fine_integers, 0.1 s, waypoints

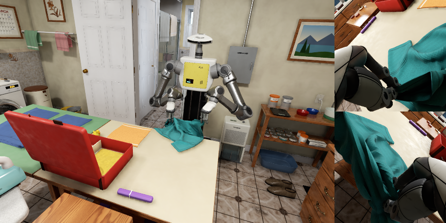R 416 -116 863, 5 1 -100, 99 14 5, 0, tips 19 53 130, 31 64 138, 6 56 138, -11 47 60. L 507 152 949, 1 0 -100, -92 39 -1, 0, tips 19 -54 131, 29 -60 137, 5 -42 130, -11 -51 131. Base. Camera 1653 225 1497, -88 -27 -40, -31 95 4
41557,-11635,86329,20326,23505,627,0,1934,5333,13025,3113,6357,13809,642,5583,13785,-1079,4697,6012,50668,15216,94866,-17336,26084,-160,0,1933,-5380,13123,2919,-6018,13740,523,-4182,13010,-1146,-5134,13138,0,0,0

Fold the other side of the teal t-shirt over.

42597,-11203,88369,20376,23236,984,0,2141,7561,11807,1934,3443,12632,465,3370,12450,-1078,4704,6014,51330,15441,95666,-17384,26183,28,30,2176,-7852,11748,1937,-3205,12495,567,-4131,12918,-1139,-5218,13147,-6,-1,-1
